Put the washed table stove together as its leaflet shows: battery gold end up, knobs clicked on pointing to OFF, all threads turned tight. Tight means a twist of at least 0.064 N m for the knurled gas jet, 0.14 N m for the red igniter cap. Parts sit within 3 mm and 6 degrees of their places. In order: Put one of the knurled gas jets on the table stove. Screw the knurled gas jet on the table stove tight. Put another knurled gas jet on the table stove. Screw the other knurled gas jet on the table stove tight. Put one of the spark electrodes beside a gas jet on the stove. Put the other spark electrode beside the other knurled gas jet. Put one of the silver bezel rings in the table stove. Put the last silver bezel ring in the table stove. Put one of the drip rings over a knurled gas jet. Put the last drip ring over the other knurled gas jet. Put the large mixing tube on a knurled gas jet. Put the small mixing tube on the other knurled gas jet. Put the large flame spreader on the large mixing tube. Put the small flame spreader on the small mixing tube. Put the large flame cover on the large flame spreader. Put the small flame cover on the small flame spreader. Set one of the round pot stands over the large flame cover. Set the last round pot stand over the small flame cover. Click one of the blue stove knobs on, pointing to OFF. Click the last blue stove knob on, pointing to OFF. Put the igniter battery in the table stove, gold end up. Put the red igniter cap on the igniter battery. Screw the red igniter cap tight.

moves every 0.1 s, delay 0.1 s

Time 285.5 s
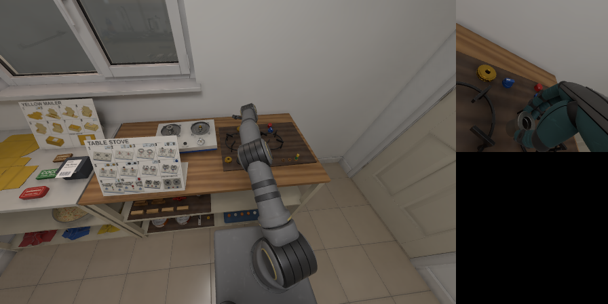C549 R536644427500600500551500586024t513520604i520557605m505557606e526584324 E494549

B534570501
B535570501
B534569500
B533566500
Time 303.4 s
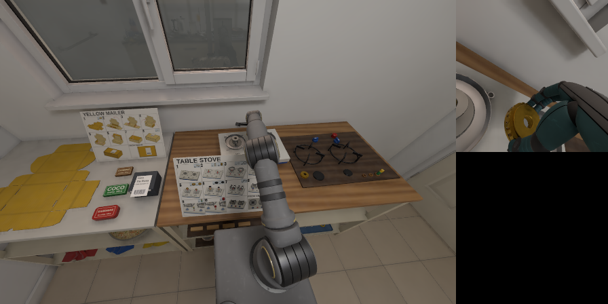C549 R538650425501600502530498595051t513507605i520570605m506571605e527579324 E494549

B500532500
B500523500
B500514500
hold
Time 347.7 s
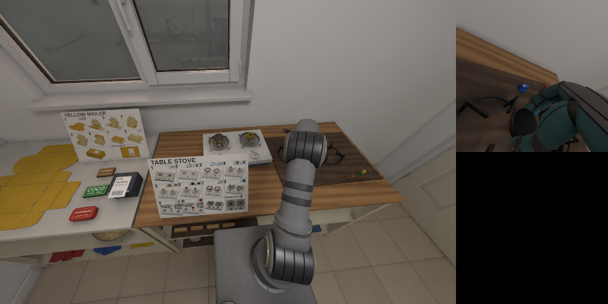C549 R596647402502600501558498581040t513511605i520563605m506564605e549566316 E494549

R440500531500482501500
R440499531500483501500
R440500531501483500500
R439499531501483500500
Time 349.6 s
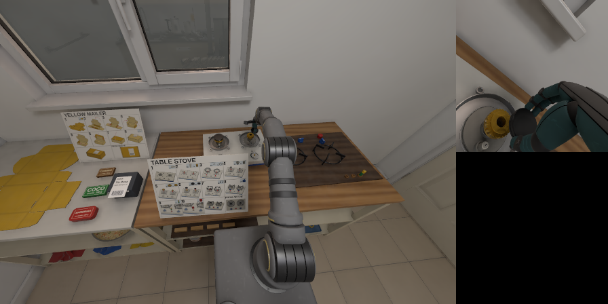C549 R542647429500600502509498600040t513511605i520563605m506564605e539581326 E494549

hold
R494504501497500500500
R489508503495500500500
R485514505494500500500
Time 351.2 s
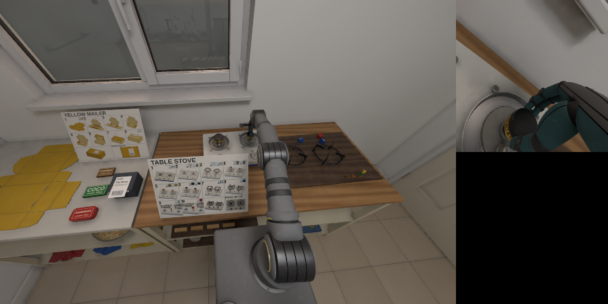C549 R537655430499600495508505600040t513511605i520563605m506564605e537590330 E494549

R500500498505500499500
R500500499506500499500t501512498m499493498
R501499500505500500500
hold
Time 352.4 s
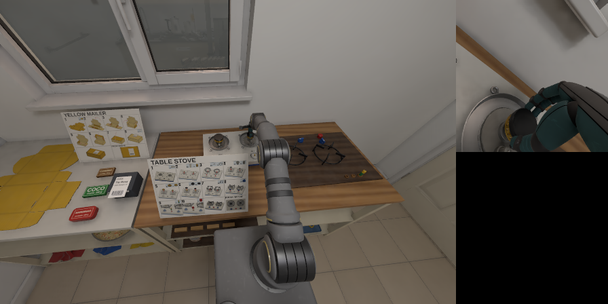C549 R537655430500600502508498600040t513511604i520564605m505564605e537585328 E494549

Rt500499500i500501500m500501500
Rt500499500i500502500m500502500
Rt500499500i500503500m500503500
Rt500498500i500503500m500503500
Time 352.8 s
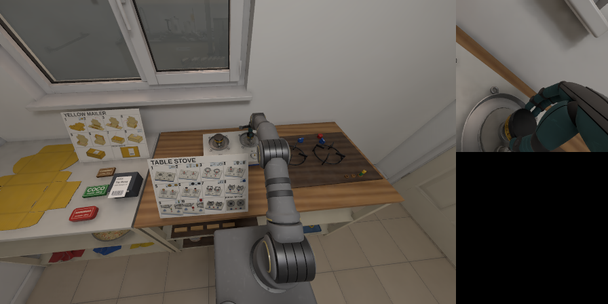C549 R537655430500600502508498600043t513509605i520564605m505565605e537585328 E494549

Rt500495500i500507500m500507500
Rt500497500
hold
hold
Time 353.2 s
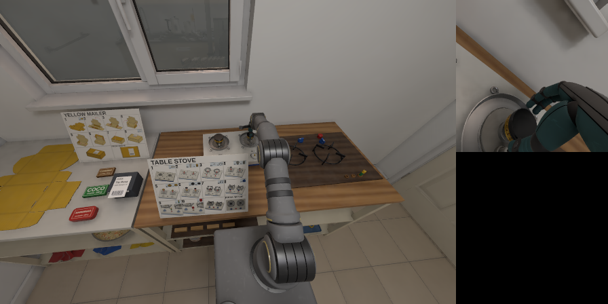C549 R537655430500600502508498600053t513506605i520571605m505571605e537585328 E494549

R501496500i500501500
R501488500
R501482500
R500480499
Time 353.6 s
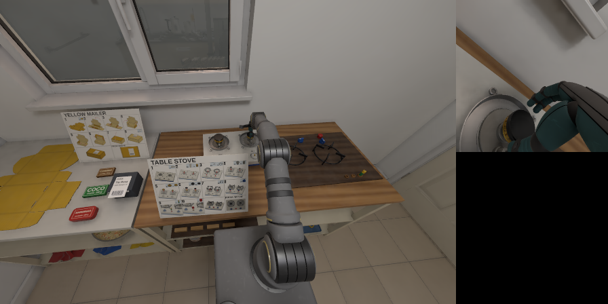C549 R537653430500600502508498600055t513505605i520573605m505573605e537584328 E494549

R500485499
R500491500
hold
hold
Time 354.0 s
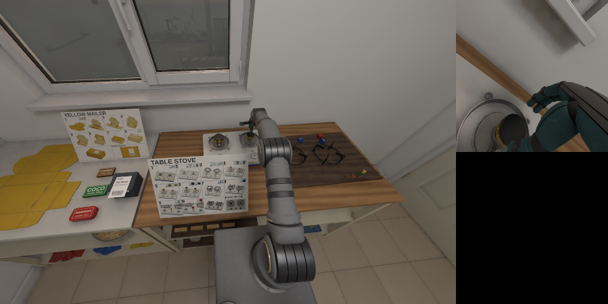C549 R537649430500600502508498600055t513505605i520573605m505573605e537582327 E494549

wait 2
Rt500498500i499503500m500496499
Rt500494500i497508500m499482492
Rt500488500i495513500m499470477
Rt500486499i495512499m500469466
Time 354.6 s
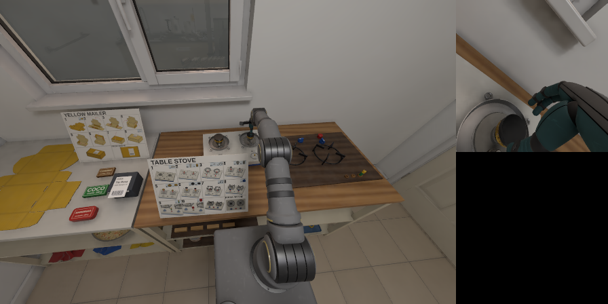C549 R537648430500600502508498600056t513502605i519578605m504562601e537582327 E494549

Ri495508498m502481467
Rm502493479
Rm500499491
Rm500500496
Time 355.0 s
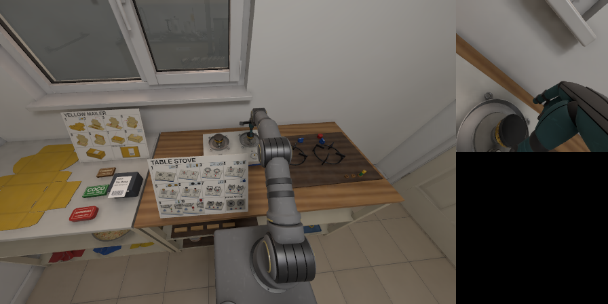C549 R537648430500600502508498600059t513490603i513587605m505537565e537582327 E494549

R501499499t500505501i500498501
R507497495500502500500t500509501i500493501
R515494490501504500500i500490501
R530493480502506499500t500506500i500496500
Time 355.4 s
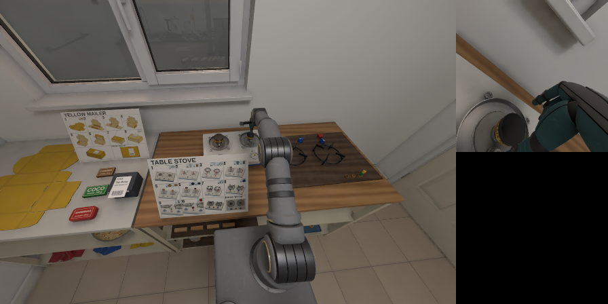C549 R538648429500600502509498600051t513496604i513582606m505537562e537581326 E494549

R543495471502508499500t500505500i500498499
R553498464502509499500t500502500i500501500
R557499462502510499500t500507501i500494501m500500499
R558500462503511499500t500501500i500499500m500500501
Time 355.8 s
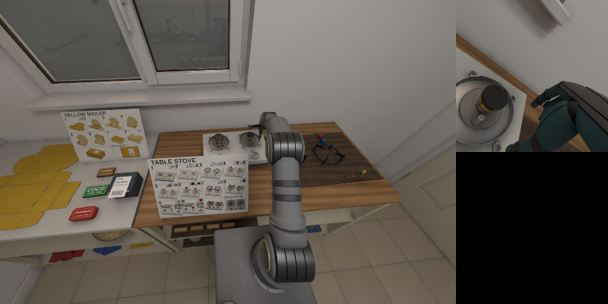C549 R552647420501600505518495598044t513501604i513578606m505537562e540571321 E494549

R557500461503511499500t500505500i500496500m500499500
R557500461502510499500t500507500i500494500m500500498
R557499461502510499500t500510500i500490500m500500497
R557500462502510499500t500497500i500502500m500500501
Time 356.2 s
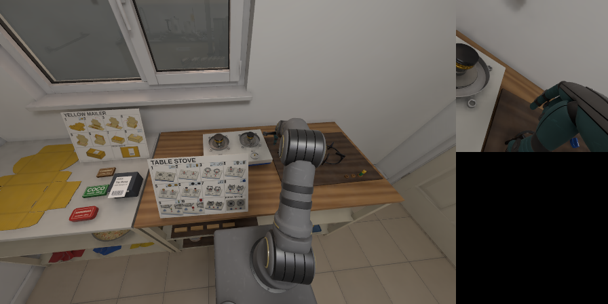C549 R572647407503600508530491595034t513508605i513572606m505536561e545563313 E494549

R557500462502511499500i500506499m500500502
R555502463502510499500
R552503465502510499500
R539508474502508499500
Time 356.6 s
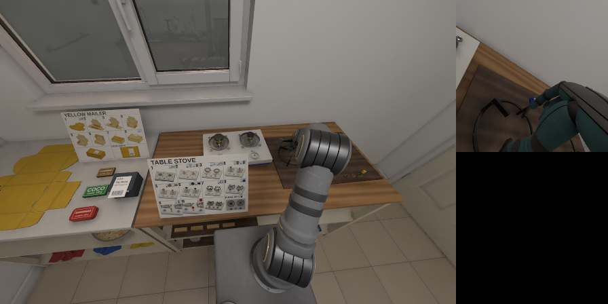C549 R591647394506599511541488590039t513504605i513575605m505537562e553559307 E494549

R523512484502506500500
R509512494501504500500
R503508498
hold
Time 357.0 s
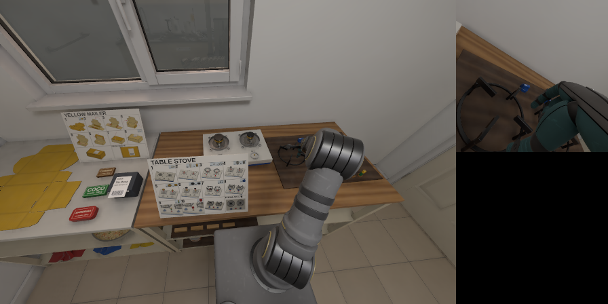C549 R599650389507599512548486587040t513503605i513576605m505537562e557558305 E494549

hold
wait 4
R499500501
hold
hold
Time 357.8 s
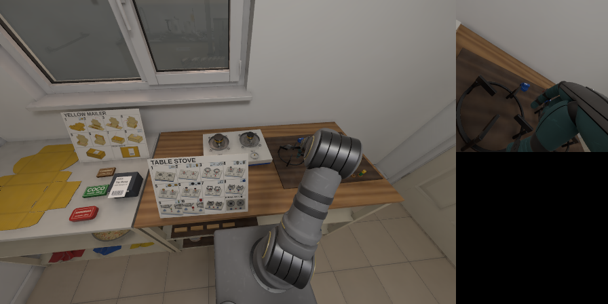C549 R599651389507599512548486587040t513503605i513576605m505537562e557559305 E494549

hold
R496505503
R491512505
R485524508
R484533508
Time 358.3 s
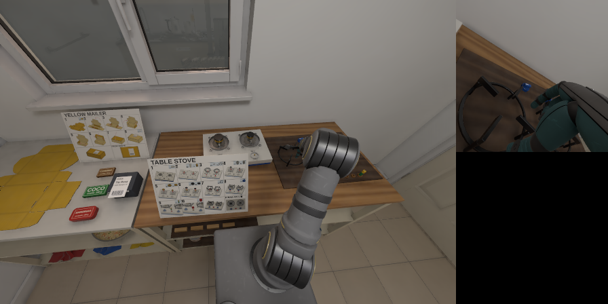C549 R598652389507599512548486587040t513503605i513576605m505537562e556559307 E494549

R487534507
R493530504
R498521501
R500515500
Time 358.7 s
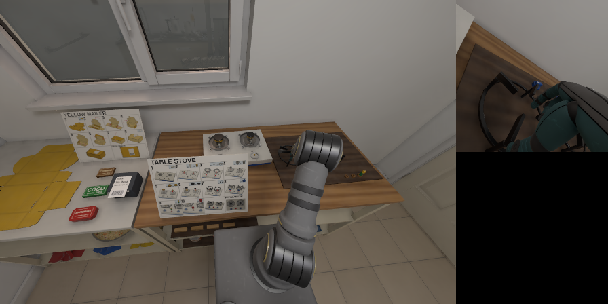C549 R593663392507599512548486587040t513503605i513576605m505537562e555565313 E494549

R500508500
R500504500
hold
hold
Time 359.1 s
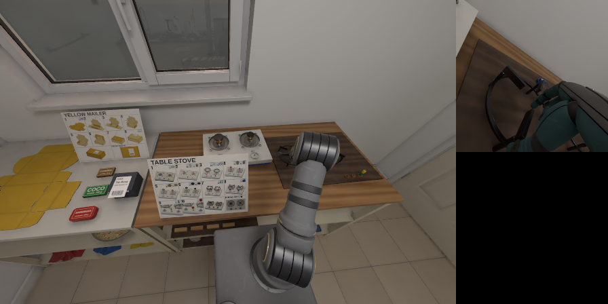C549 R593667392507599512548486587040t513503605i513576605m505537562e555567315 E494549

hold
Rt500502500i500496500
Rt500504500i500494500
Ri500494500
Rt500503500i500494500
Rt500503500i500494500
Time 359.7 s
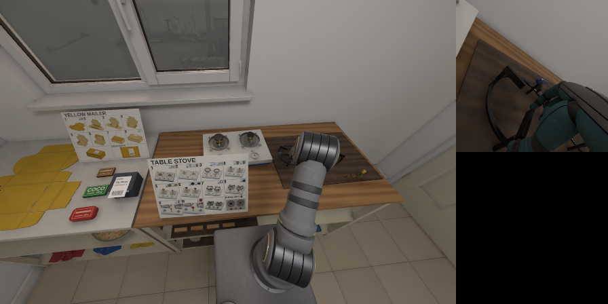C549 R593667392507599512548486587035t513506605i513571605m505537562e555567315 E494549

Ri500498500
Rt500503500i500501500
Rt500502500i500496500
Rt500510499i501487499m500500498
Rt501517498i502480497m500500497
Rt501520497i502479496
Rt501521496i502478495m500500497
Ri502478495m500500497
hold
Rm500500497
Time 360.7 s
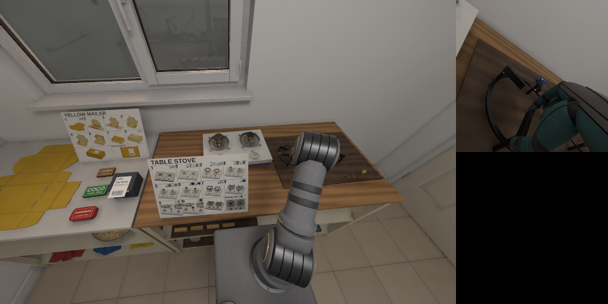C549 R593667392507599512548486587029t513510604i513566605m505537558e555567314 E494549

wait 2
R500487500m500500498
R500473500
R500453501
R499439501500498500500m500501499
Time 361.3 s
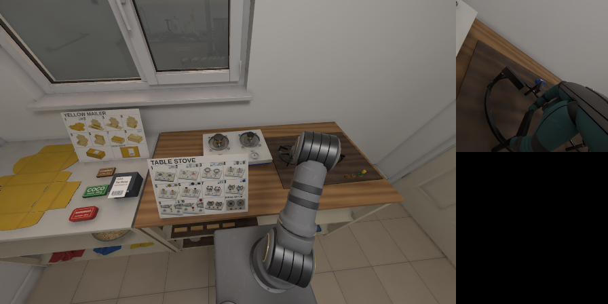C549 R593666391507599512548486587029t513510604i513566605m505537555e555565313 E494549

R496434501500491500500
R491436502500484500500
R484445504501478500500
R474454507501476499500
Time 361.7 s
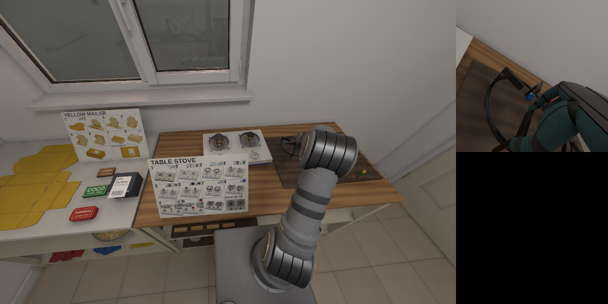C549 R592644392505599512541487590030t513510604i513566605m505538553e555556303 E494549

R462466510501475500500
R451476513501475500500
R442486516501475500500
R435493517501475500500
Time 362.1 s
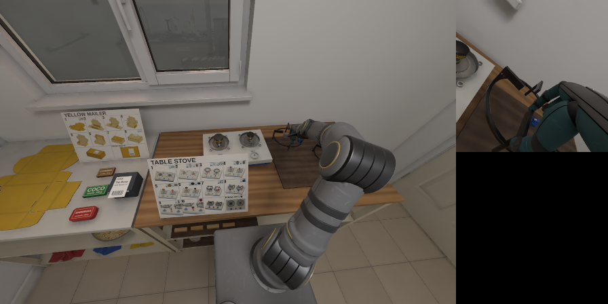C549 R581632394502599513514487598030t513510604i513566605m505538553e560554295 E494549

R431498518500476500500
R430499518500476501500
R431499518501476501500
R431499517501475501500
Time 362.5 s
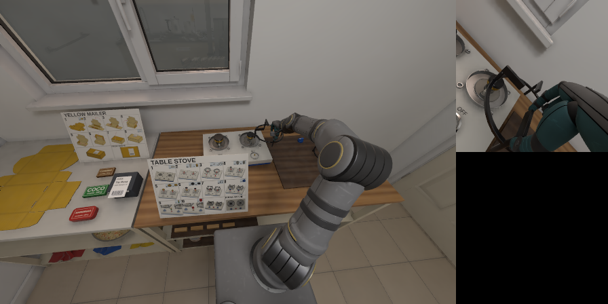C549 R558630400499599513486487598030t513510604i513566605m505538553e561555298 E494549

R432499517501476501500
R431499517501476501500
R431499518501476501500
R431499517501476501500
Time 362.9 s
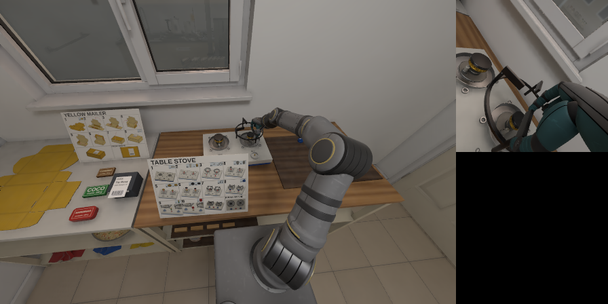C549 R538630405495599512462487592030t513510604i513566605m505538553e560560305 E494549

R431498518501476501500
R433500517501476500500
R443510514501476500500
R456524511501478500500
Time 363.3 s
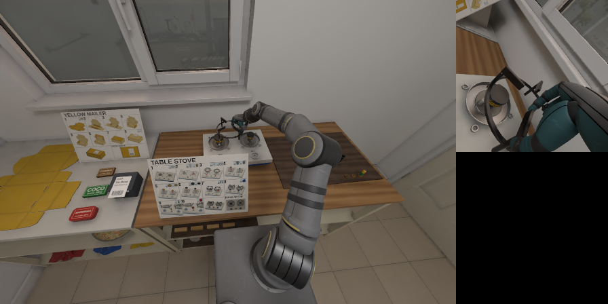C549 R511630412491599510435487575030t513510604i513566605m505538553e555569316 E494549

R474540506501485501500
R489550503
R498546500t503521497m500500499
R500534500
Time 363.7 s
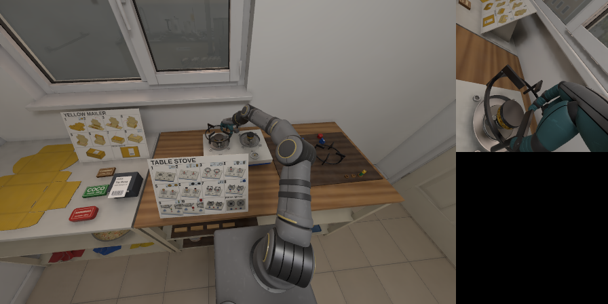C549 R499642415490599508421487560030t513510604i513566605m505538553e552582325 E494549

R500518500
R500507500
hold
hold
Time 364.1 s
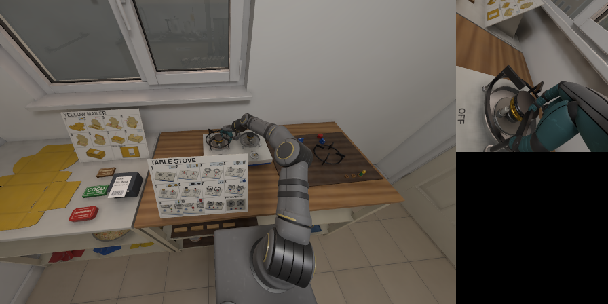C549 R499651415490599508421487560030t514510604i513566605m505538552e552586327 E494549

hold
hold
hold
R501498499
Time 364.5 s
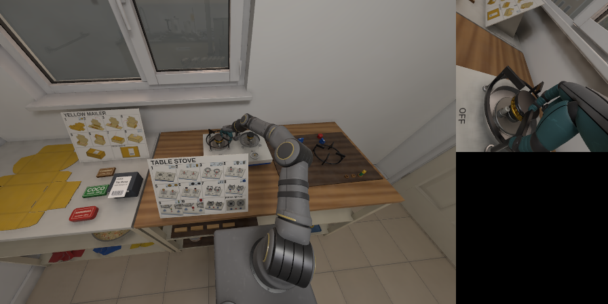C549 R499651415490599508421487560030t514510604i513566605m505538552e552586327 E494549

hold
Rt500522496
R501497500
hold
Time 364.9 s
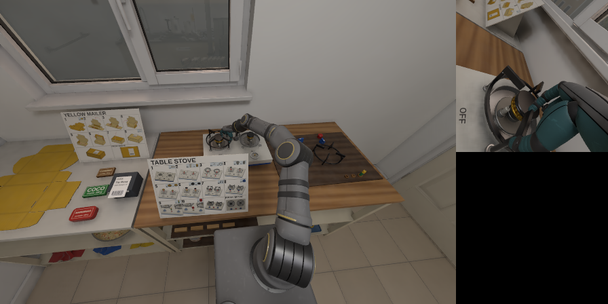C549 R499651415490599508421487560030t514510604i513566605m505538552e552586327 E494549

R501498500
hold
R501499499501500502500
R501500499502500503500
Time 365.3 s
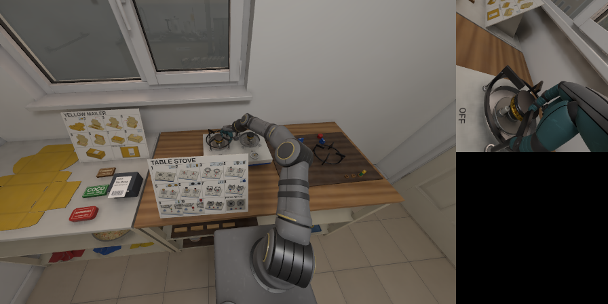C549 R499651415490599508421487560030t513510604i513566605m505538552e552586327 E494549

R501502498502500504500
R501503498502500504500
R500504499
R500504500
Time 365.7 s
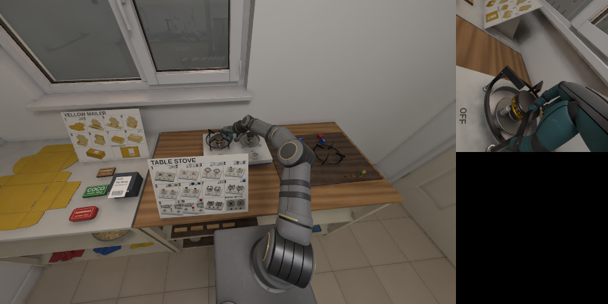C549 R499652414486599510422483560030t513510604i513566605m505538552e555587326 E494549

R500504500501500501500
R500504499
R501502499
hold
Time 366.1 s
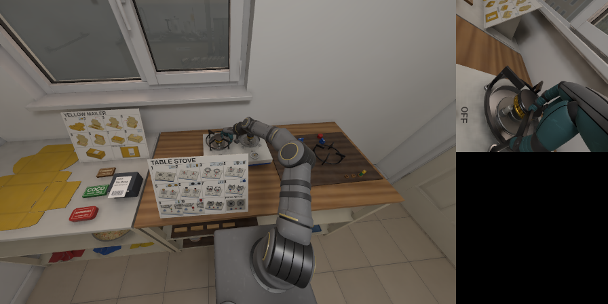C549 R499654414485598511422482560030t513510604i513566605m505538552e555588327 E494549

hold
hold
R500500500500500500500t501511499i501489498
Rt500499500i500499500
Ri500501500
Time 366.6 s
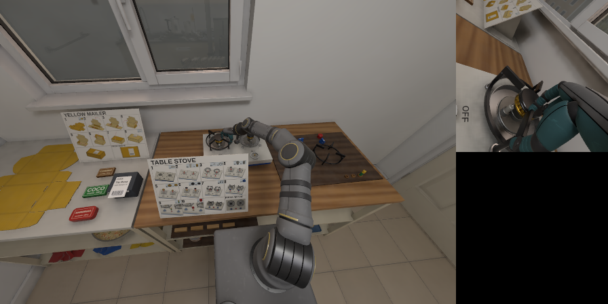C549 R499655414486598511422482560030t513509604i513566605m505538552e555588327 E494549

Rt500499500i500502500
Rt500499500i500502500
Rt500498500i500502500
Rt500495500i500505500m500499504
Rt500497500m500499505
Rt500499500m500500505
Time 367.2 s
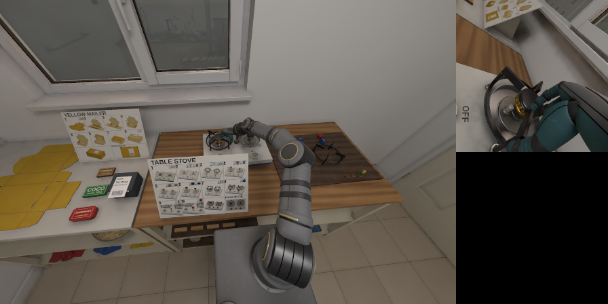C549 R499655414485598511422482560037t513505604i513571605m505537554e555588327 E494549

Rm500500505
R501493500m500500505
R501483500
R509474498500503500500t500498500i500502500
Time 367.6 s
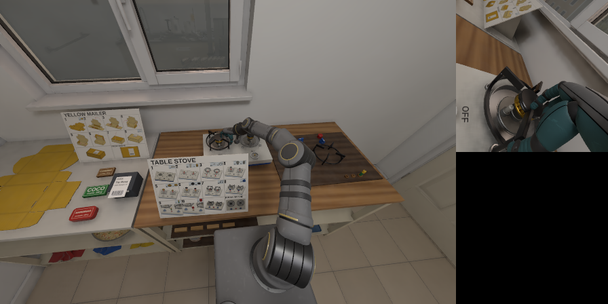C549 R499654414485598511422482560038t513504604i513573605m505537560e555588327 E494549

R523471496500508500500m500500501
R541476493500513500500m500500501
R556485491499516500500
R563494490499518500500
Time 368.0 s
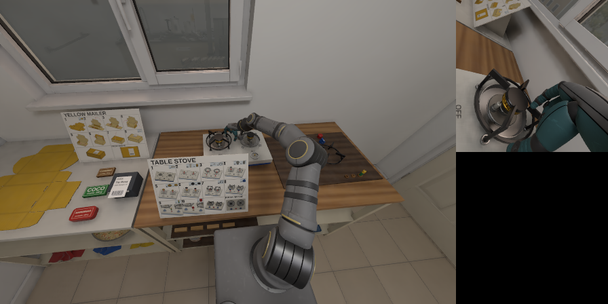C549 R508645413487598512428482567041t513503604i513575605m505537562e558580323 E494549

R567498490499518500500
R567500490499518500500
R568500489499517500500
R567500489499517500500
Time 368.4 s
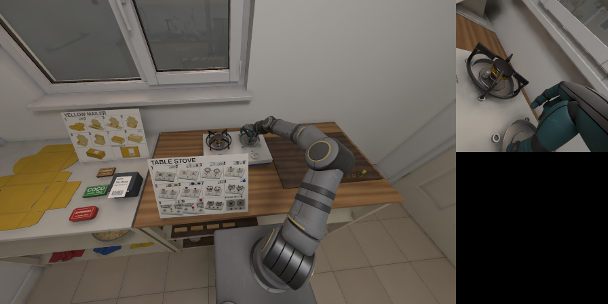C549 R530644410489598514444482581041t513503604i513575605m505537562e567573314 E494549

R567500489499518499500
R567500490499518499500
R567500490499518499500
R567500490499517500500
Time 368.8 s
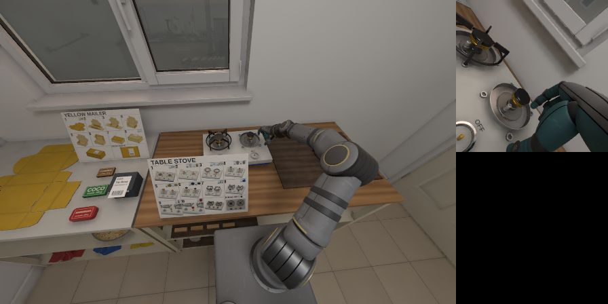C549 R553644406493599515462483591041t513503604i513575605m505537562e573569307 E494549

R567499490499517500500
R567499490499518500500
R567499490499518500500
R567500490500518499500
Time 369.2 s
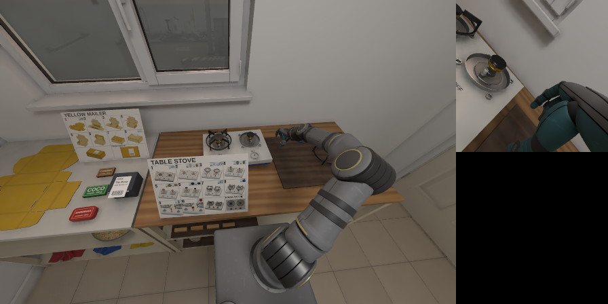C549 R576644403495599515481484597041t513503604i513575605m505537562e577568301 E494549

R567500489500518499500
R567500489500518499500
R566500490499518500500
R566500490499518500500
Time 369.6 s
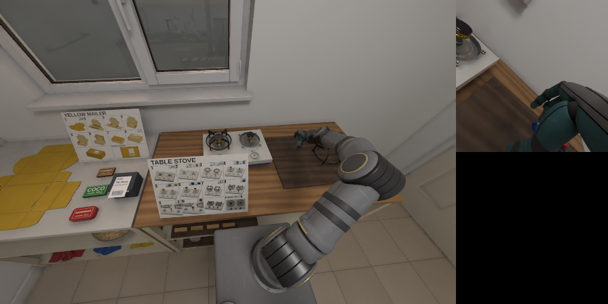C549 R599644399499599516502484599041t513503604i513575605m505537562e580568299 E494549

R566500490499518500500
R567499490500518499500
R567500490500517499500
R566500490499517499500
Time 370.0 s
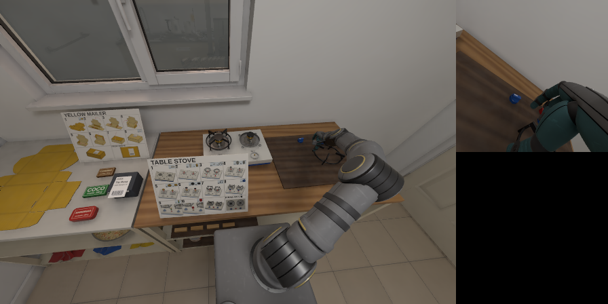C549 R621644396502599515523485596041t513503604i513575605m505537562e582572299 E494549

R566500490499518499500
R563503491499518499500
R558509492500518499500
R545515494500516499500
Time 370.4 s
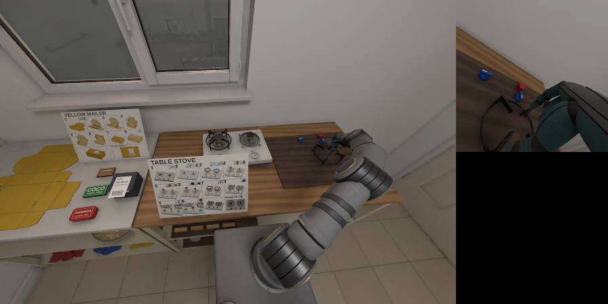C549 R644645392505599513542486590041t513503604i513575605m505537562e585579303 E494549

R528518496500513499500
R512516499500508499500
R503510500
hold
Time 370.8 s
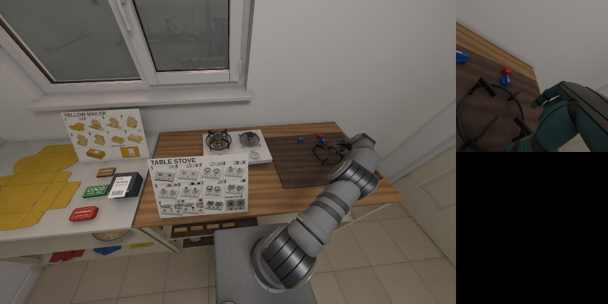C549 R653650391507599512554486583041t513503604i513575605m505537562e586587307 E494549

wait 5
R499500500
hold
hold
R499500501
hold
hold
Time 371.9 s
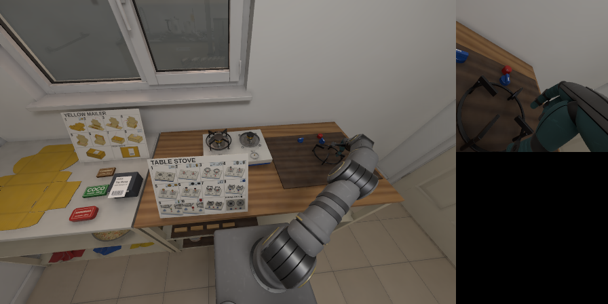C549 R653651391508599512554486583041t513503604i513575605m505537562e586588307 E494549

R496506503
R492513505500501500500
R487525508
R486532509
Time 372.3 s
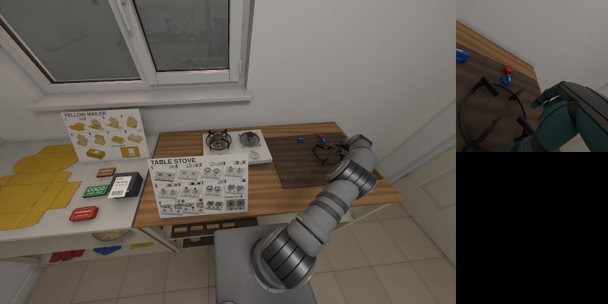C549 R653652392508599512554486583041t513503604i513575605m505537562e586588308 E494549

R490533507500501500500
R495529504
R498522502
R499515500
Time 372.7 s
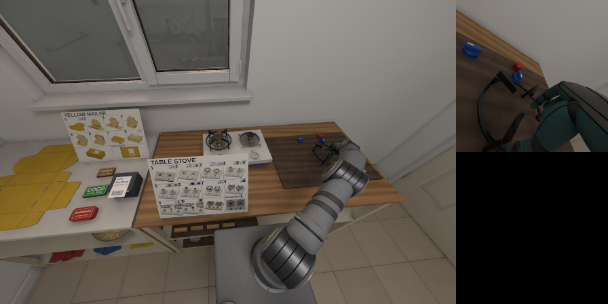C549 R649663394508599512555486582041t513503604i513575605m505537562e585592310 E494549

R499508500
hold
hold
hold
